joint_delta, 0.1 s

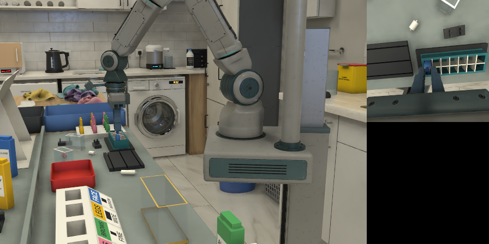R joints -23 24 -26 121 16 38 -38, 477 4 86, 0 0 -100, 40 -92 0, 12. Torso joints 537. Base. Camera 110 1258 381, 11 -97 -21, -99 -11 -1

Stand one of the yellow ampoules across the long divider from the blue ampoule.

R493480490491483526513500 B500500500
